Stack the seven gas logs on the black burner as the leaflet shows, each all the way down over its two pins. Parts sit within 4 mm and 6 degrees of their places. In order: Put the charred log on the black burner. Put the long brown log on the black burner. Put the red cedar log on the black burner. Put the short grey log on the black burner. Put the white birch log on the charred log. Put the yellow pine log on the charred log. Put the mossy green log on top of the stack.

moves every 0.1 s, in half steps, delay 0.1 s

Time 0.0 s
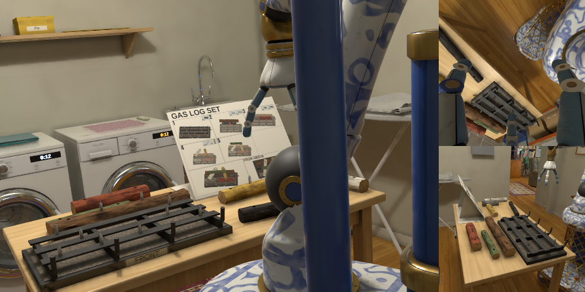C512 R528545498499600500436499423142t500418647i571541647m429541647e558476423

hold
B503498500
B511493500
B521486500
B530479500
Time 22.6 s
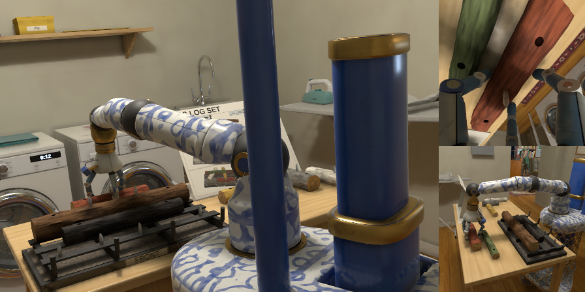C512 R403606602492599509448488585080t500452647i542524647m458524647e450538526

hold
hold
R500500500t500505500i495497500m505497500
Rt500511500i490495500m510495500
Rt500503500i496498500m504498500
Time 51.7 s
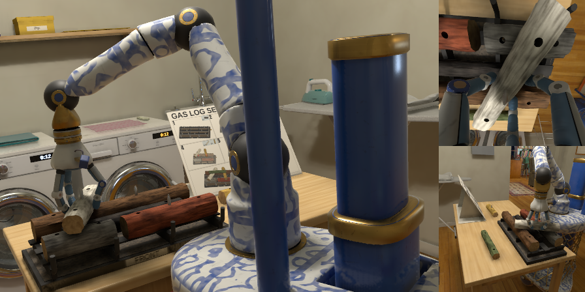C512 R409583512500600498400500491050t500462647i525517645m475517645e485490520

hold
R502500501
hold
Rt500508498i497495498m503495498
Rt500502500i499498500m501498500
R500498500t500499500i501500500m499500500
R500496500t500499500i501501500
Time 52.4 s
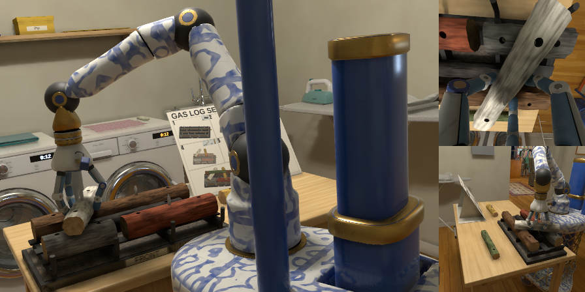C512 R409583512500600498400500491050t500462647i525518645m475518645e485490520

R500492500t500498500i502501500m498501500
R500472500t500498500i502501500m497501500
R503448502t500495499i507503500m492503500
R518428516500506500500t500492500i512505501m487505501
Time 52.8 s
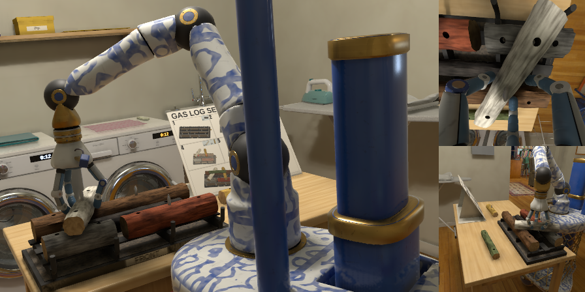C512 R409580512500600498400500491055t500459647i527519646m473519645e485489519

R534422532500512500500t500494500i511504501m489504501
R554440549498516499500t500498500i508503501
R570468564498520499500i504501500m497501500
R579492573499522497500m498500500e560478481
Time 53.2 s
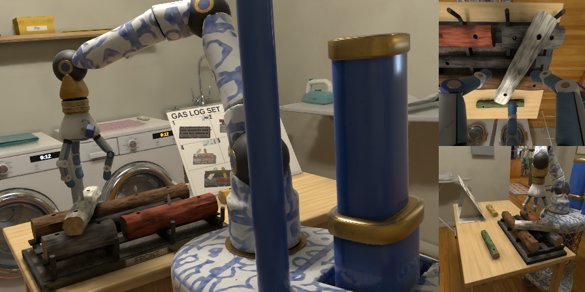C512 R416566518500600498400500498075t500452647i538523647m462523646e495483515

R581506574501524498500
R579514573501524498500
R581518574501526498500
R581518574501526498500
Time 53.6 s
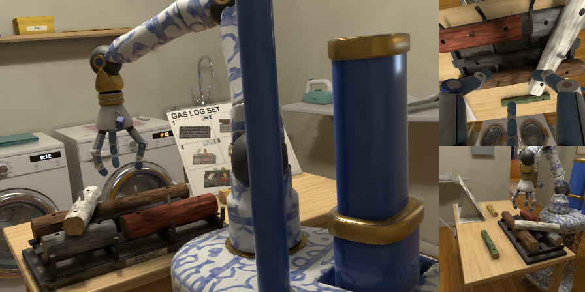C512 R433566534499600498401500516077t500453647i540524646m460523646e508479512

R580516571501526498500
R580518571501528498500e530500498
R578518572501528498500e526502500
R578516572501528498500e526506507
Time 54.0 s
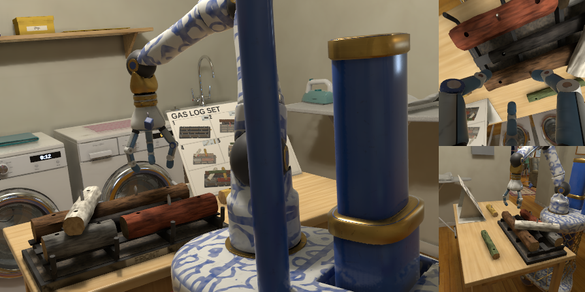C512 R453570552499600498407500538077t500453647i540524646m460523646e518479512

R579516573500528500500e529510514
R580518571500528500500e528512516
R580518571501528498500
R578516572501526498500
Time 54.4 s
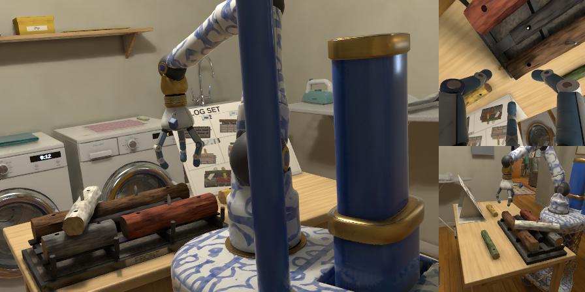C512 R467574566499600498416500554077t500453647i540524646m460523646e523481514

R578516572501526498500
R578518572503526499500
R580518571503526499500
R580518571501524498500
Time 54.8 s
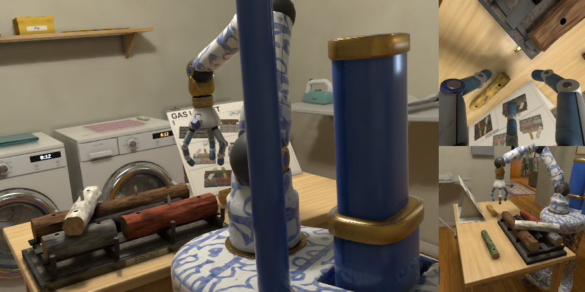C512 R484578582499600498428500570077t500453647i540524646m460523646e529487520

R578520572501522498500e534540536
R574522569503520499500e540548538
R572524566503518499500e537552536
R554526549501512498500e523542527
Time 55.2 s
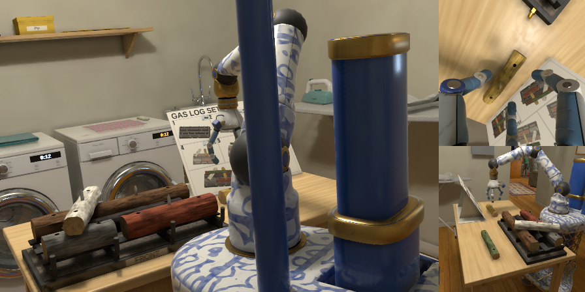C512 R501582597499600498441500581077t500453647i540524646m460523646e537496528

R532526532
R515518517503502499500
hold
hold
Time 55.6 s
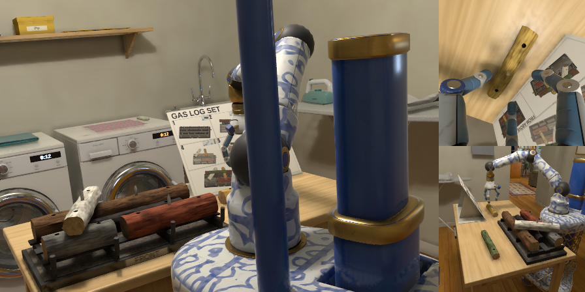C512 R510587605499600499446500584077t500453647i540524646m460523646e541503533

hold
R497518501
R499540502e510522514
R499556502e517534518
